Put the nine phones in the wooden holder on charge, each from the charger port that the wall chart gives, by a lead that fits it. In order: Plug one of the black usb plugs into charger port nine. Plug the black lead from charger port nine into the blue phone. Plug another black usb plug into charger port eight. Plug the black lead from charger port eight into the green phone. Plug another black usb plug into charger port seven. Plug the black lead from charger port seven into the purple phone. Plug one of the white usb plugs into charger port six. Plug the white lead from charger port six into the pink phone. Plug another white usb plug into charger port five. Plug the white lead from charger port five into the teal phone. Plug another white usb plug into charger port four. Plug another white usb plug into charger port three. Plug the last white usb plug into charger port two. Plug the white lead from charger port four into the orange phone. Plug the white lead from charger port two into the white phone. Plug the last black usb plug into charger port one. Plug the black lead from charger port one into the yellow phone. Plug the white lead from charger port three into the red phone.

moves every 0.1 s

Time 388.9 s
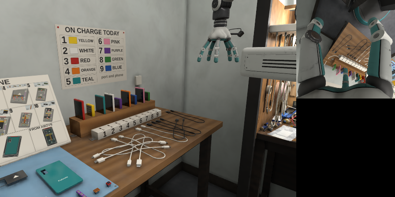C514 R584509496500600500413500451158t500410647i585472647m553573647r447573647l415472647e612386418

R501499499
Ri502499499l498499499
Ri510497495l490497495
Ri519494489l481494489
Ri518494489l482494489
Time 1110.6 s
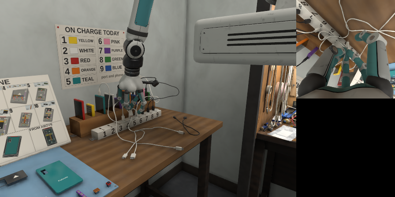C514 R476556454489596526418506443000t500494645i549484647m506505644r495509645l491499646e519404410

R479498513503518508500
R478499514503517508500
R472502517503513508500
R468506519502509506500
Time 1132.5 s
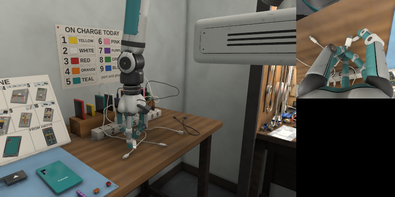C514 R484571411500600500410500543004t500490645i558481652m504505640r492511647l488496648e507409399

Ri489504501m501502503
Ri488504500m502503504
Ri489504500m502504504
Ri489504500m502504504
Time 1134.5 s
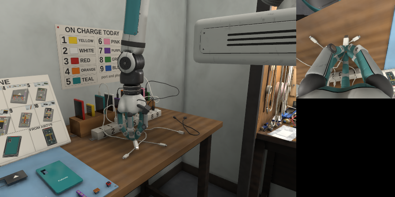C514 R484571411500600500410500543009t500488646i511496648m507510647r492511647l488496648e507409399

hold
hold
Rt500506499i495502498m497495498r503496499l504502499
Rt500520488i487504492m492488492r508489492l513505492
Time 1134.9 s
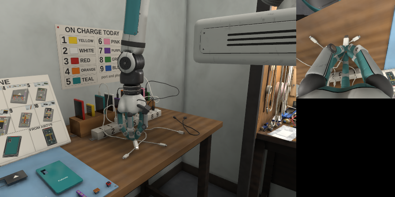C514 R484571411500600500410500543008t500489646i511497648m507510647r492511647l488496648e507409399

Rt500520488
Ri488504492m492488492r508489492
Ri487503492m493489492r508489492l513503492
hold
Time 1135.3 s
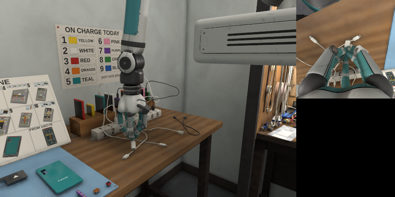C514 R484571411500600500410500543002t500494645i510498647m504508646r494509646l490499647e507409399

hold
hold
hold
hold
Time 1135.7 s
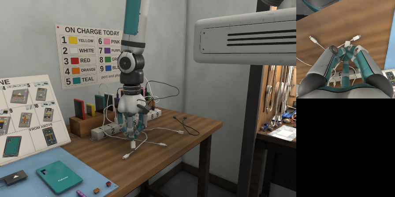C514 R484571411500600500410500543002t500494644i510499647m504509646r494509646l490498647e507409399

hold
hold
Ri506496501l511502493
Rl514503492
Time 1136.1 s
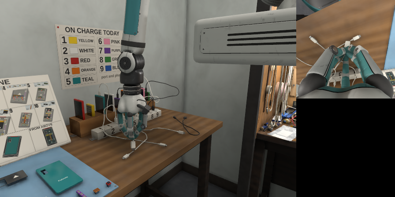C514 R484571411500600500410500543002t500494644i511498647m504509646r494509646l490499647e507409399

hold
Ri506497500m493489492
Ri506498500
Ri506498500m492490492
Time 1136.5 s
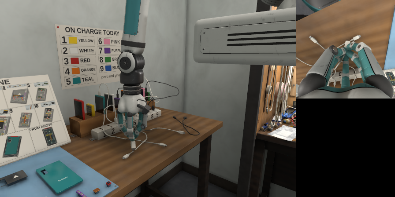C514 R484571411500600500410500543001t500494644i518494647m505506645r494509646l490499647e507409399

Ri506498500
Ri506498499
Ri506498499
Ri506498499
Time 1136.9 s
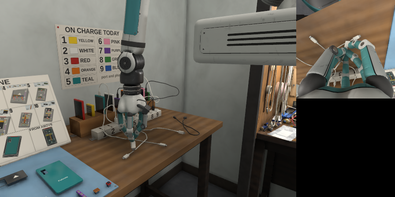C514 R484571411500600500410500543000t500494644i524492646m505505645r494509646l490499647e507409399

Ri507498499
Ri508497500
Ri503499501
hold
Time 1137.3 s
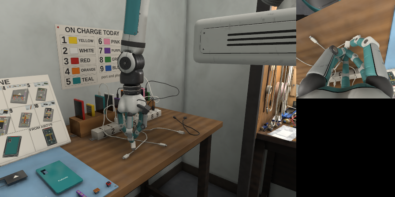C514 R484571411500600500410500543000t500494644i532490646m505505645r494509646l490499647e507409399

hold
hold
hold
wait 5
R498495505500508499500
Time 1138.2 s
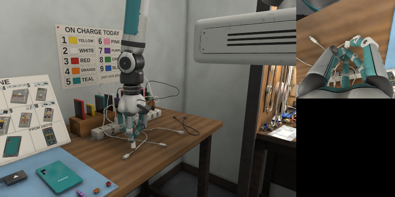C514 R484571411500600500410500543000t500494644i531490647m505505645r494509646l490499647e507409399

R494491511500517498500
R491489515501523497500
R490488516502526496500
R490488516504526496500
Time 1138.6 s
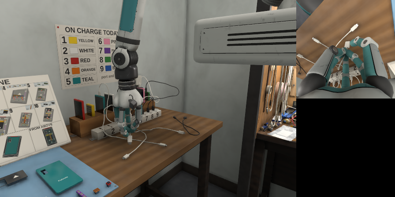C514 R480567416505600501427503568000t500494644i531490647m505505645r494509646l490499647e509408400

R490489517505526496500
R490491518506526496500
R489493518507526496500
R489494518508525497500
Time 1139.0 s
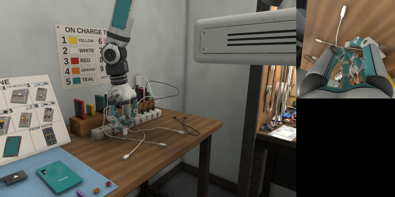C514 R476563424512599506458500591000t500494644i531490647m505505645r494509646l490499647e508409400

R489496518509525497500
R489497519510526497500
R489499519511526497500
R489500518512525498500
